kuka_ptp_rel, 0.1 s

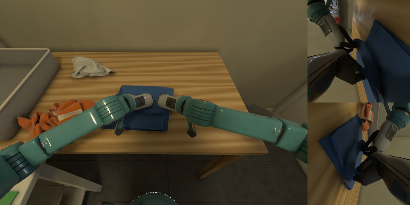R joints 57 37 -76 116 9 -53 1, 527 -67 61, 69 -17 -71, 29 96 5, 0, tips 14 37 124, 22 51 126, 2 49 126. L joints 43 29 -58 113 12 -56 -18, 532 53 61, 69 16 -71, -27 96 -4, 1, tips 14 -33 125, 22 -49 125, 8 -49 126. Torso joints 261. Base. Head 0 53. Camera 161 0 528, 61 0 -79, 0 -100 0

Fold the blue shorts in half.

R: PTP_REL {A1 -0.54, A2 0.04, A3 -0.14, A4 0.23, A5 -0.75, A6 -0.11, A7 0.18}
L: PTP_REL {A1 -0.52, A2 0.02, A3 -0.13, A4 0.08, A5 -0.61, A6 0.21, A7 0.20}
L: GRIP(0.0)
